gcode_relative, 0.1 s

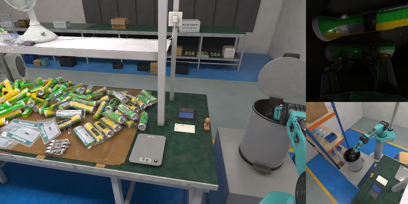R 362 -518 72, -2 10 -99, -45 -89 -8, 37, tips 0 -27 121, 19 19 122, 0 25 122, -19 18 122. Camera 49 505 921, 70 -48 -52, -57 -82 -1

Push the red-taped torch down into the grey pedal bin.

G91 G1 X0.0 Y0.0 Z0.0 A0.0 B0.0 C0.0 S19.3
M100 (thumb) 0.0 2.1 0.5
M100 (index) 0.0 -1.3 -0.1
M100 (middle) 0.0 -1.6 -0.4
M100 (ring) 0.0 -1.0 -0.1
